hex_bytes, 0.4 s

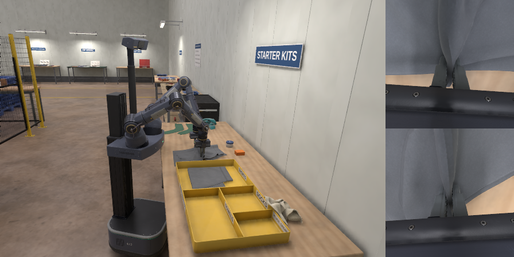R 88 730 1654, 1 100 1, 98 -1 20, 8. L 47 730 1836, 0 100 -1, -98 0 -21, 8. Base. Camera 1594, 1 30 95, 100 -2 0

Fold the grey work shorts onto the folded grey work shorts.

7FA7F36728117FA80EF4C7FE7F367C8087EF821F26800800800
